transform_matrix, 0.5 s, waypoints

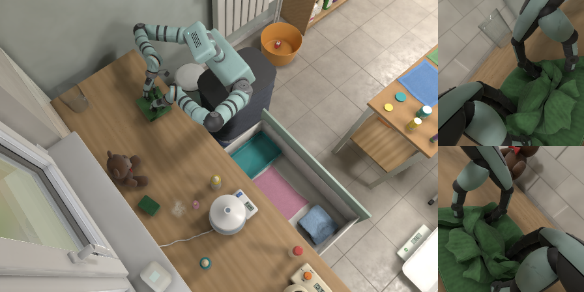R 514 -103 286, 5 12 -99, 94 33 9, 36, tips 13 15 104, 17 64 105, 3 64 106. L 523 -8 285, 4 -12 -99, -91 41 -8, 36, tips 13 -15 104, 18 -63 105, 4 -64 105. Base. Camera 732 912 1883, -20 -32 -93, -82 57 -1
right matrix: -0.339 0.940 0.047 0.514 0.936 0.331 0.121 -0.103 0.098 0.085 -0.992 0.286; gripper: 0.036; thumb: 0.013 0.015 0.104; index: 0.017 0.064 0.105; middle: 0.003 0.064 0.106
left matrix: -0.416 -0.908 0.039 0.523 -0.904 0.409 -0.120 -0.008 0.093 -0.085 -0.992 0.285; gripper: 0.036; thumb: 0.013 -0.015 0.104; index: 0.018 -0.063 0.105; middle: 0.004 -0.064 0.105
base: 0.000 0.000 0.000

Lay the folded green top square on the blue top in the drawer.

right matrix: -0.339 0.940 0.047 0.474 0.936 0.331 0.121 -0.100 0.098 0.085 -0.992 0.290; index: 0.018 0.064 0.105
left matrix: -0.416 -0.908 0.038 0.479 -0.904 0.409 -0.120 -0.008 0.094 -0.084 -0.992 0.290; middle: 0.003 -0.064 0.106
